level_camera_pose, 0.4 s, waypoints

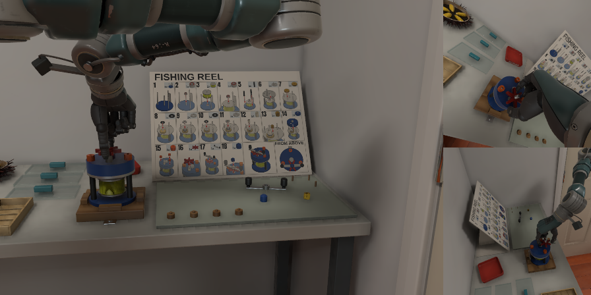R -226 220 821, 0 100 -1, -8 1 100, 27, tips 15 16 124, 15 73 125, 6 43 74, -10 40 66, -21 39 60. Base. Camera 361, 0 26 97, 100 -1 0
R443555455500600499492501600027t500500500i500500500m500500500r500500500l500500500 B500500500

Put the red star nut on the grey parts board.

R443555455500600499492501600016t500507500i500492500
